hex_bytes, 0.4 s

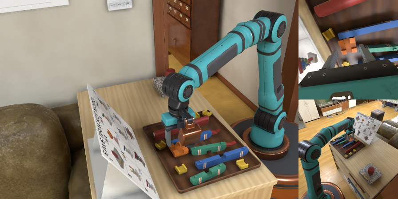R 67 697 833, 0 100 0, 94 0 33, 68. Camera 764, -3 53 85, 100 6 0

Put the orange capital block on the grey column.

8047FB98F80080080062D
